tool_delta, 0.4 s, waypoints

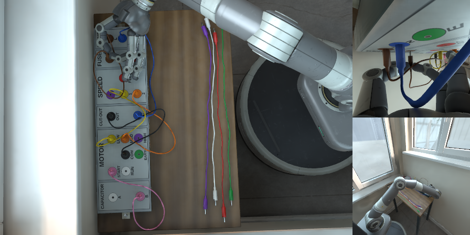R -216 1296 338, -56 43 -71, 75 -10 -66, 4, tips 0 -16 159, 30 95 177, 0 12 162, -30 94 177. Base. Camera 1373, -1 99 12, 100 1 0

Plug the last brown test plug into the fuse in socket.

R504502503500500501496t500512493i500500500m500482488r500500500 B500500500
